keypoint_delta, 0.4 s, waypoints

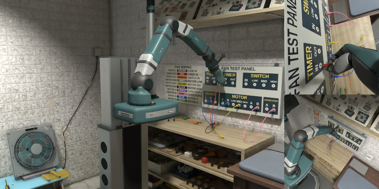R 523 153 1667, 39 42 82, 26 81 -53, 1, tips 17 34 124, 16 57 125, 7 45 64. Base. Camera 457, 0 14 99, 100 1 0

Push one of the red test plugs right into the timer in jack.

R504500504502504497499497502t501505498i501495498m500499501 B500500500
